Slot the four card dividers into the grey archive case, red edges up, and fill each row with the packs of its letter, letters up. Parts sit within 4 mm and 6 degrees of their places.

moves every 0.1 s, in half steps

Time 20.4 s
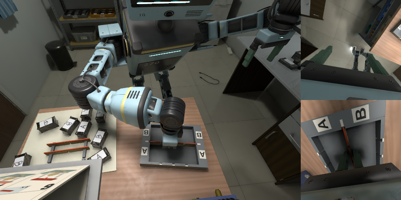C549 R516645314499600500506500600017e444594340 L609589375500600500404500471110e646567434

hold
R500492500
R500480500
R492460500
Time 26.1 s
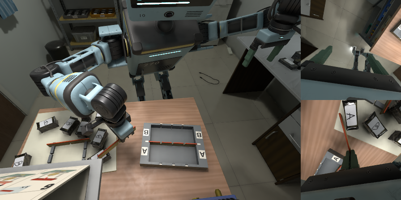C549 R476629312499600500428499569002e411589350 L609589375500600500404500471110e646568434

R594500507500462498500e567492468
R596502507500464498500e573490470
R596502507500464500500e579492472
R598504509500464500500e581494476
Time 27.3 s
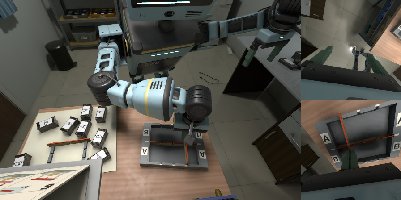C549 R534636316499600500400499507002e461590340 L609589375500600500404500471110e646568434

R502504500
hold
hold
R498508500
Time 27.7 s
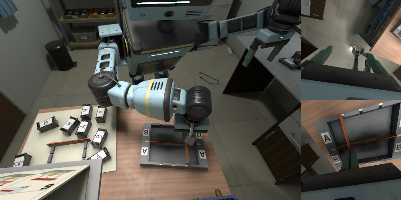C549 R534637316499600500400499506002e462590340 L609589375500600500404500471110e646568434

R498516502500502500500
R500522502
R500524500
R500524500
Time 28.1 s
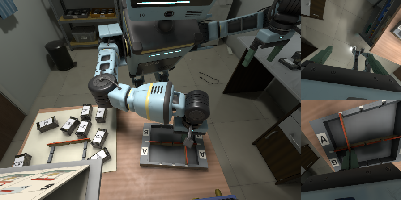C549 R534641317499600500400499507002e461593340 L609589375500600500404500471110e646568434

R500522500
R500520500
R500520500
R500516500
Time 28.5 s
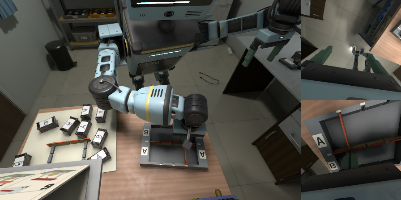C549 R534645317499600500400499507002e461595340 L609589376500600500404500471110e646568434

R500514500
hold
hold
R500506500500500502511
R500500500500500502515
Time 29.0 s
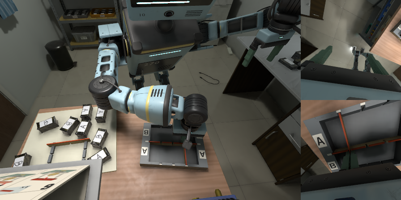C549 R534645317499600500400499507005e461595340 L609589376500600500404500471110e646568434

R500498500500500500500
R500494500
R500484500
R498470500
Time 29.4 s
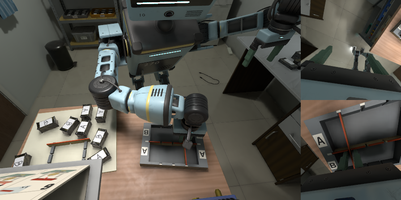C549 R534644317499600500400499507017e461594340 L609589375500600500404500471110e646568434

R486450498500506500500
R470436493500512500500
R444444486500520500500
R419464480500526500503
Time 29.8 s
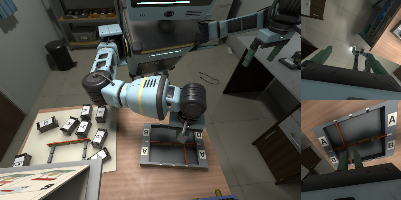C549 R527632315499600499401499516017e455588340 L609589376500600500404500471110e646568434

R403484475500530500500e414492503
R399494475500532500500e414494507
R401500477502534500500e418498512
R405500477502536500500
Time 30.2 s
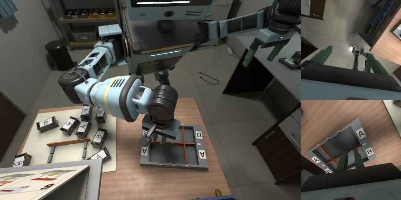C549 R505630310499600500408499539020e436587341 L609589375500600500404500471110e646567434

R407502477500536502500
R407500477500536502500
R409500479500536500500
R411500479500536500500
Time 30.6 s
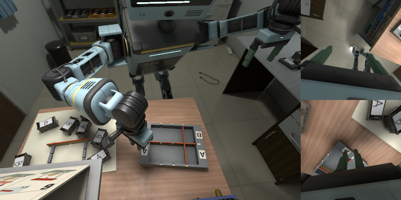C549 R485630305499600500423499563020e421589346 L609589375500600500404500471110e646567434

R411500479500536500500
R411500477500536500500
R409500477500536502500
R407502477500536502500
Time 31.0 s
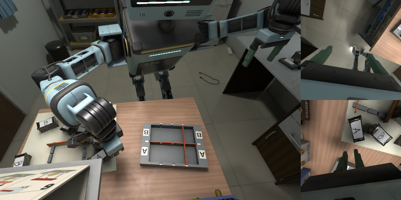C549 R465630300499600500443499582020e410590351 L609589375500600500404500471110e646567434

R405502477500534500500e457498527
R403504477500534500500
R401504475500534500500
R401508475500532500500
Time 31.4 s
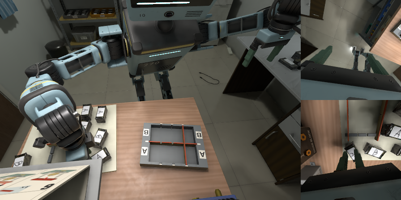C549 R443630295499600501466499594020e401591357 L609589375500600500404500471110e646568434

R405512477500528500500
R415516479500524502500
R440518486500516502500
R466520491500508500500
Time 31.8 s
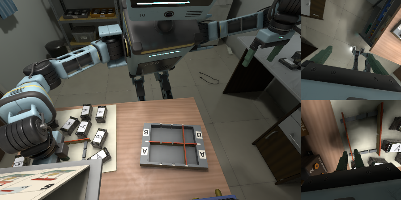C549 R426633291499600501483499599020e397592360 L609589375500600500404500471110e646568434

R486512496
hold
R500500500498500502500
hold
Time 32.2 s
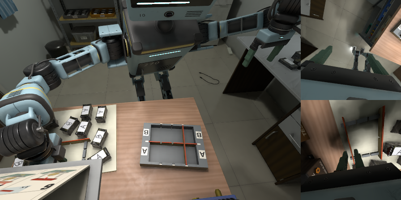C549 R423635290499600501485499599020e396593361 L609589375500600500404500471110e646568434

R502500500500500500500
hold
R502510500
R502522500500502500500
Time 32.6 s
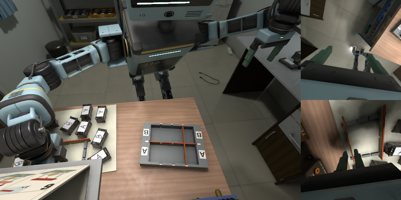C549 R424636290499600501485499599020e396593361 L609589375500600500404500471110e646568434

R500532500
R500534500
R500528500
R500520500500500498500
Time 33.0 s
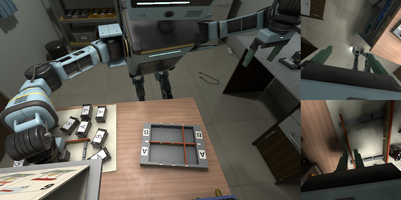C549 R424643290499600501486499599020e396596361 L609589375500600500404500471110e646568434

R500512500
R500506500
R500504500
R500502500500500500480
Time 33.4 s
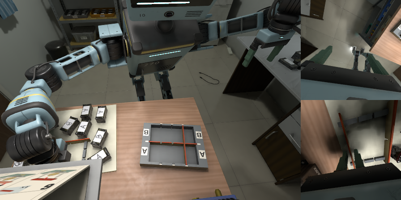C549 R424645290500600501486499599020e396596361 L609589375500600500404500471110e646568434

hold
hold
hold
R500498500
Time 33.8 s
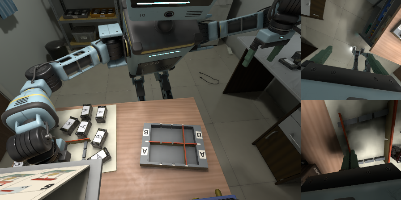C549 R424645290500600501486499599002e396596361 L609589375500600500404500471110e646568434

R500486500
R500470500e502482498
R506452502500498500500
R516438504500494500500
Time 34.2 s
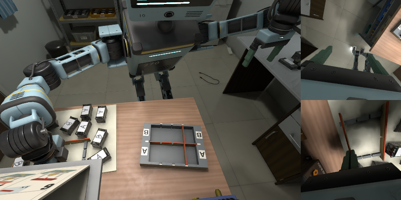C549 R424639290500600501485499599002e396593361 L609589375500600500404500471110e646568434

R542442511500484502500
R568454518500474502500
R587474523500468500500
R595490527502466498500
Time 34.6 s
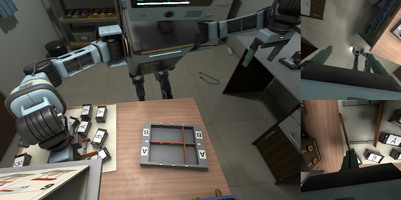C549 R440628294499600500465499594002e399590358 L609589376500600500404500471110e646568434

R593500527502464500500
R589500525500464500500
R585500523500464498500e531492479
R583500522500464498500e531490481
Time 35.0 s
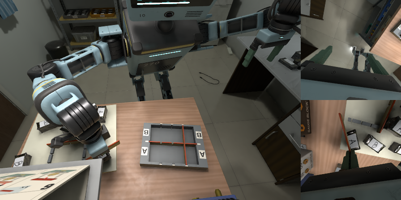C549 R460628300499600500441499581002e406590354 L609589375500600500404500471110e646568434

R581500522500464500500
R581500522500464500500
R581498522500464500500
R579500522500464500500
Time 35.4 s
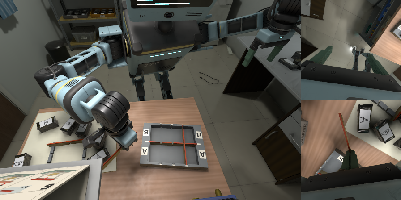C549 R478628305499600500421499561002e415589348 L609589375500600500404500471110e646568434

R581502520500464500500
R583502520500464498500
R585502523500466498500
R587504525500464500500e563490482
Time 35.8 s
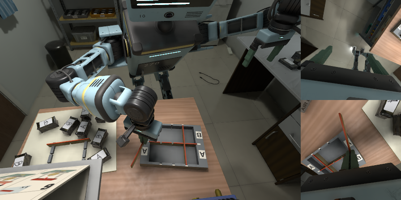C549 R494629309499600500409499541002e427588344 L609589375500600500404500471110e646568434

R591508525500464500500
R593510525500466498500
R591518525500468500500
R583522522500474500500
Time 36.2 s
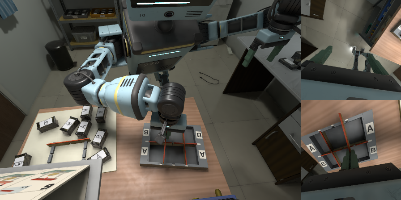C549 R517632315499600500401499513002e443588340 L609589375500600500404500471110e646568434

R558526516500482500500
R528524509500490498500
R508514502
R502504500
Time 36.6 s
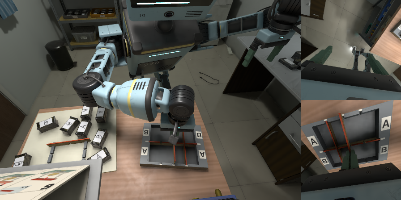C549 R522636317500600500400500506002e449590340 L608589375500600500404500471110e646568434

hold
hold
R498510502498500502500
R498518502
